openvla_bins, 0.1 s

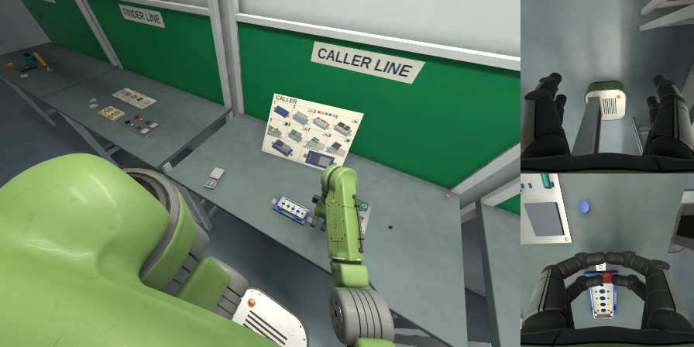R 233 181 714, 5 65 76, -54 66 -53, 0, tips 18 -8 130, 18 5 130, -18 13 131, -18 -14 131. L -492 196 664, 0 63 78, 61 -62 50, 126, tips 18 74 147, 18 -74 147, -18 -74 147, -18 74 147. Base. Camera 738, 0 -62 -78

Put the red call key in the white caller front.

113 119 135 128 128 128 0 128 128 128 128 128 128 128 128 128 128 128 128 128 128 128 128 128 128 255 128 128 128 128 128 128 128 128 128 128 128 128 128 128 128
